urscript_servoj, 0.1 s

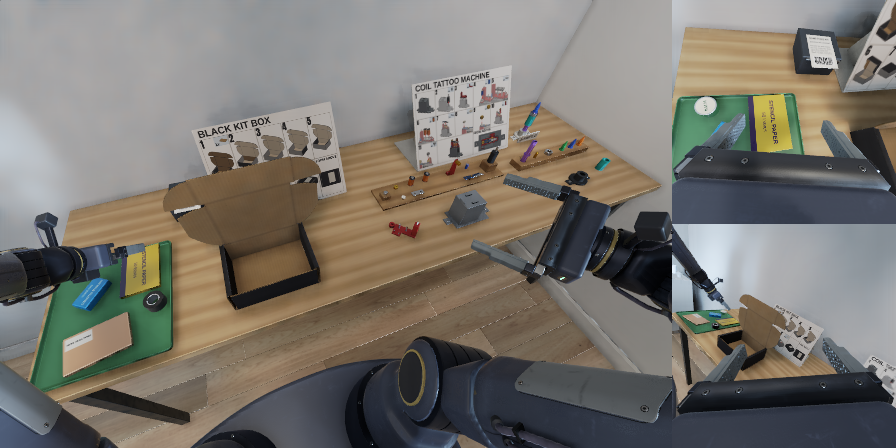R joints 26 -26 -50 122 52 92 33, 230 -363 403, 84 53 -12, 53 -75 40, 110. L joints 3 34 -26 98 68 25 86, 591 333 152, 63 -20 -75, -20 -98 10, 110. Torso joints 539. Base. Camera 42 -27 746, 58 -22 -78, -36 -93 0
servoj([0.4532, -0.4508, -0.8730, 2.1348, 0.9028, 1.6061, 0.5741]) # right
rq_move(0) # right
servoj([0.0540, 0.5980, -0.4529, 1.7058, 1.1901, 0.4378, 1.5030]) # left
rq_move(0) # left
set_torso([0.539])
set_base([0.000, 0.000, 0.0000])

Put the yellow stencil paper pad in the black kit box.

servoj([0.0325, 0.7374, -0.4547, 1.6241, 1.2552, 0.2773, 1.5641]) # left
set_base([0.000, 0.000, -0.0005])
